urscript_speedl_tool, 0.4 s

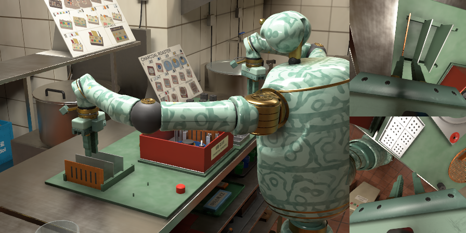R 315 530 1830, 1 100 0, -41 0 91, 25. L -274 584 1376, 1 100 0, 50 -1 86, 20. Base. Camera 1567, 0 32 95, 100 1 0

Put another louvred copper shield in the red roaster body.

speedl(in_tool([0.000, 0.000, 0.000, 0.00, 0.00, 0.00]), a=5) # right
rq_move(197) # right
speedl(in_tool([0.016, -0.036, 0.034, 0.00, 0.00, 0.00]), a=5) # left
rq_move(208) # left
set_base([0.000, 0.000, 0.000])
